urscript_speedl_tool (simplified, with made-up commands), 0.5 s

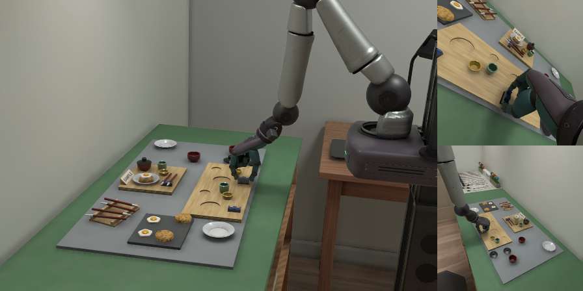R 93 643 1503, 0 100 0, -98 0 19, 19, tips 15 23 124, 15 69 125, 6 45 65, -11 42 58, -22 42 52. Base. Camera 689, 1 34 94, 100 -3 0

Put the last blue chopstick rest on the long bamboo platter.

speedl(in_tool([0.001, 0.001, 0.014, 0.00, 0.00, 0.02]), a=5)
rq_move(246)
set_thumb([0.000, 0.000, 0.000])
set_index([0.000, 0.000, 0.000])
set_middle([0.000, 0.000, 0.000])
set_ring([0.000, 0.000, 0.000])
set_little([0.000, 0.000, 0.000])
set_base([0.000, 0.000, 0.000])
